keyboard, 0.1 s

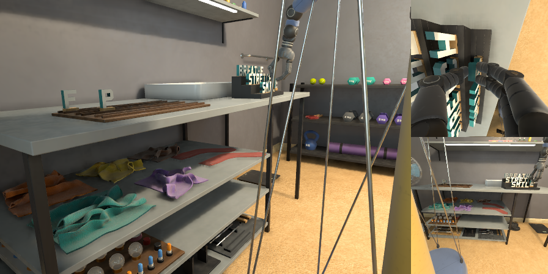R 428 8 1637, -19 97 13, 83 23 -51, 11, tips 0 -33 177, 15 1 172, -15 1 172. Base. Camera 906, 0 21 98, 100 2 0

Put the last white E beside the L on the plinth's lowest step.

> f1 x11
